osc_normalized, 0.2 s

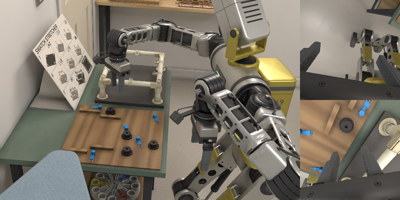R 445 -251 121, -1 0 -100, 51 -86 0, 43. L 239 295 223, 0 0 -100, 0 -100 0, 110. Base. Camera 508 1121 920, -12 -84 -53, -99 11 5

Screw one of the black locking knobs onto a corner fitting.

[0.111, 0.085, -0.181, -0.011, -0.007, 0.378, 0.22, 0.000, 0.000, 0.000, 0.000, 0.000, 0.000, -1.00, 0.000, 0.000, 0.000]
